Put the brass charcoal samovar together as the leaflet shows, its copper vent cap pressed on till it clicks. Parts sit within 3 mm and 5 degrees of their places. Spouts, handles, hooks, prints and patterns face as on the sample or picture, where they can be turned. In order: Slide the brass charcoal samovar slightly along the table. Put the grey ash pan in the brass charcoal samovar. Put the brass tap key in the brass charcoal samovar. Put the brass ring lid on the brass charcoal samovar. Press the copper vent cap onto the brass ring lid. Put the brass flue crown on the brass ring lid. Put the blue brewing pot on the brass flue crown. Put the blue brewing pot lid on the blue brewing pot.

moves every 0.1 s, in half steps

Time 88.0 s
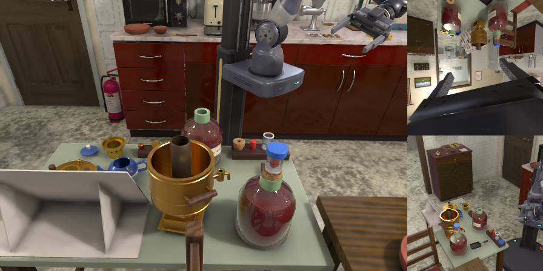C534 R615554473420540455557527423110e603484540

R498500500
R498490500
R498476500
R498466500
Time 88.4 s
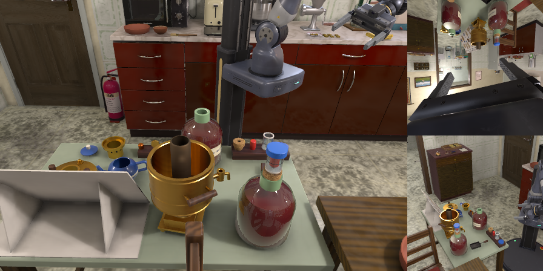C534 R615552473420540455557527423110e603484541

R498466500
R498474500
hold
hold
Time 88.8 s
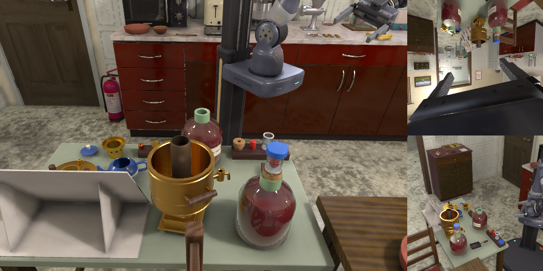C534 R615547473420540455557527423110e600483542

hold
hold
hold
R496500500
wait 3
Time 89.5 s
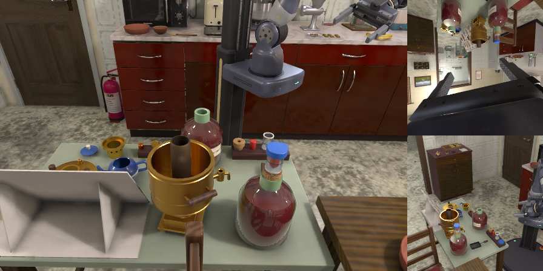C534 R615547473420540455557527423110e600483542

B500498496
B501492487
B501484474
B501477461
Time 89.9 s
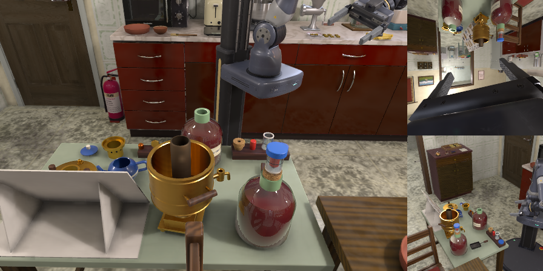C534 R609547469418539458554527420110e597483539

B502470450
B502465441
B502461434
R498498502 B501457428
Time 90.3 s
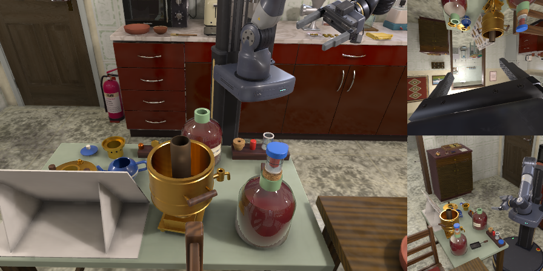C534 R578547454412540473539527412110e578483525

B501456426
B501457426
B501458428
B502460433
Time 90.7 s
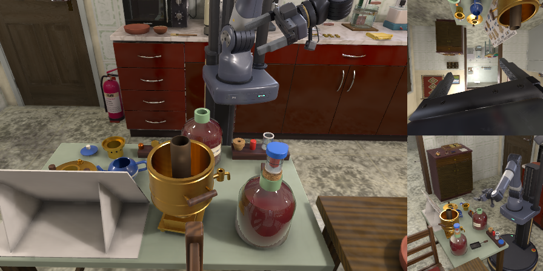C534 R530547443408540496516527405110e552483512

B502464439
B502469448
B501476459
B501483470
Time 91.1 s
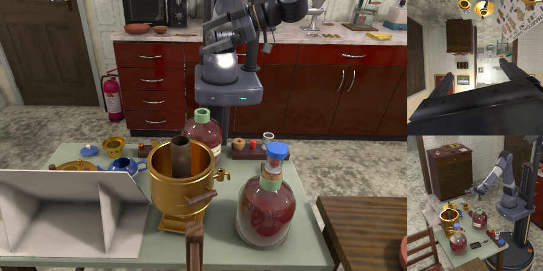C534 R501547442409540509502527404110e531483507

B501491484
hold
hold
hold
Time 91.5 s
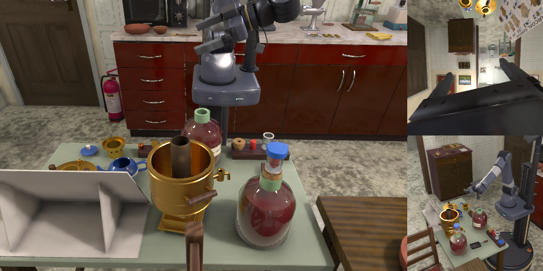C534 R498547442409540511500527404110e528483506

hold
hold
R498502502
R498508502e500508500
R498518500e500520500
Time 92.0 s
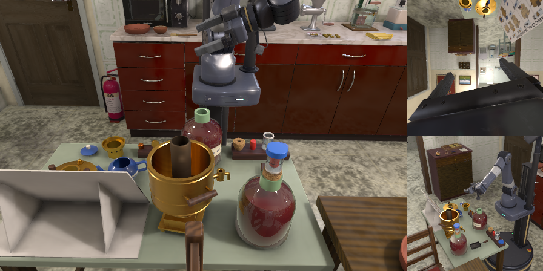C534 R498548442409540511500527404110e528484506

R498528500e500530500
R498536500e500536500
R500544502e502540498
R500550502e502542496
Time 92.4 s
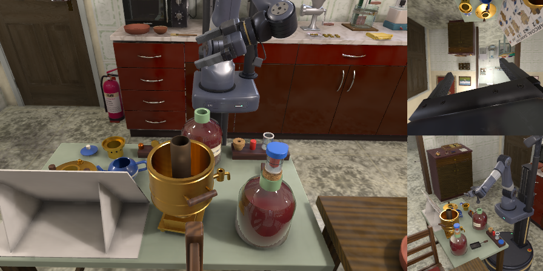C534 R498557442409540511500527404110e528491506

R498544500e500540498
R498538500e500540500
R498538502e500540502
R498538502e500540502
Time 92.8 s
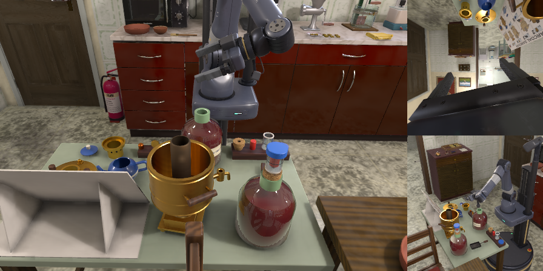C534 R498567442409540511500527404110e528500506

R498542502e500542500
R500540500e500542500
R500540500e500542500
R498540502e500540500
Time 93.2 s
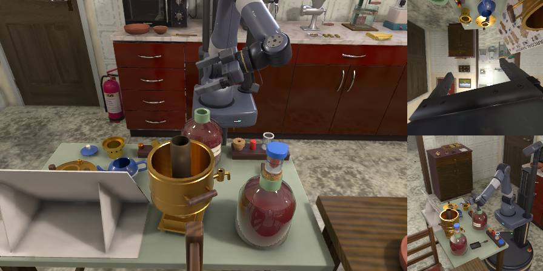C534 R498576442409540511500527404110e528510506

R498538502e500540502
R498538500e500540502
R498540500e500540500
R498540502e500540500
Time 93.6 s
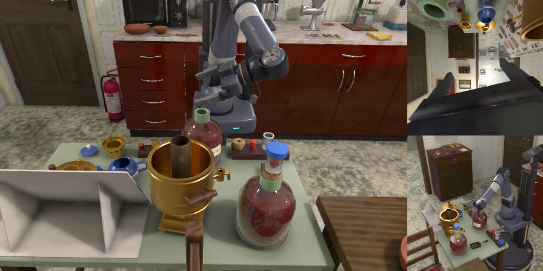C534 R498585442409540511500527404110e528519506

R500538502e500540502
R500538500e500540500
R498538500e500540500
R498538502e500540500
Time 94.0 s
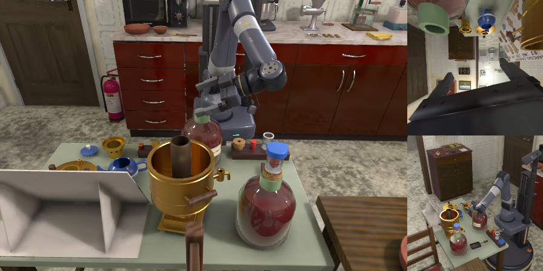C534 R498594442409540511500527404110e528528506

R498540502e500540500
R498536500e500538502
R498530500e498538504
R500518502e499530506
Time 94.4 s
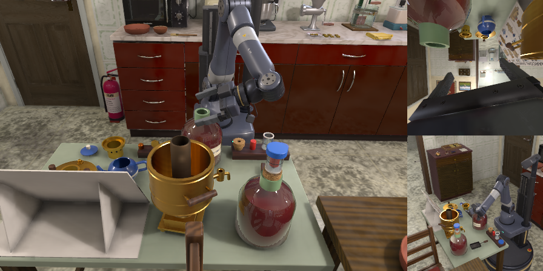C534 R498601442409540511500527404110e528536506

R500508502
hold
hold
hold
hold
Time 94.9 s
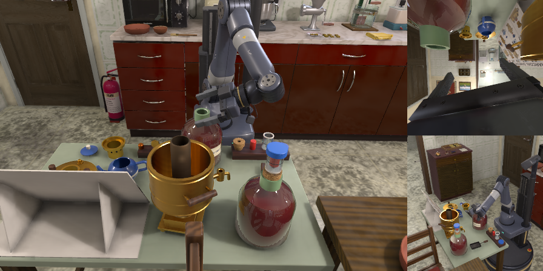C534 R498601442409540511500527404110e528538507

R498500496491504495460
R497498490481508490460
R500494484468512486462
R501492476455518479500
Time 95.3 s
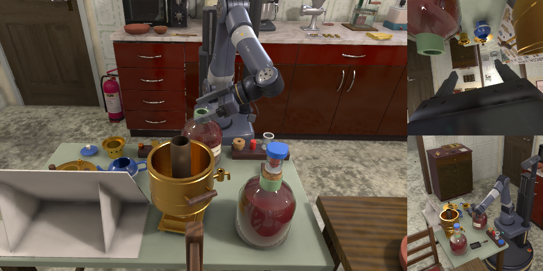C534 R499601439414549509495509401085e527537508

R504490463442524473500
R509488453434530467500
R512486446434534466500
R515484442433538464500
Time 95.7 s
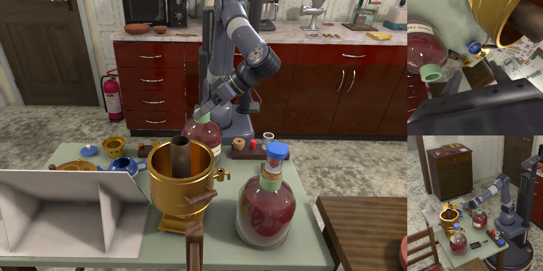C534 R501599430428569500472471408069e524537510

R517482440435540463500
R517478436435540461500
R516476434439542459500
R514472432443544458500
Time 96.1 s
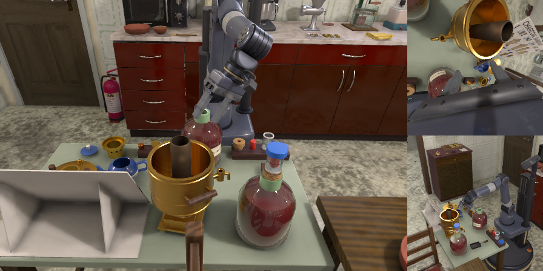C534 R505593413452586480430449449069e522537509

R512470430445546456500
R510470432448548454500
R502470433450550451500
R493472436454552451500
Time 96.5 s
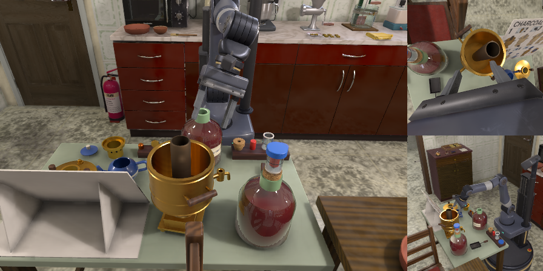C534 R507587398473588461405470498069e520538506

R471480443460554450500
R452490449466552454500
R436506471481540472500
R431518492495526489500
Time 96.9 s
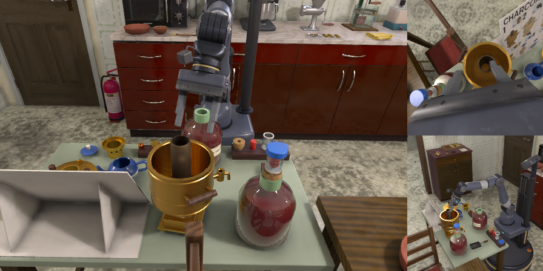C534 R496586389482586453406499535069e515539502

R444518503500514496500
R464512506502506500500
R483506506502502500500
hold
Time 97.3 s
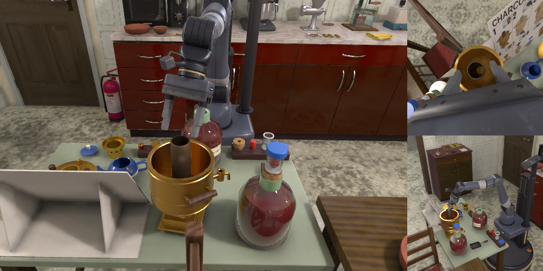C534 R489589389481587454408500539069e513540500

hold
hold
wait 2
R502498502
hold
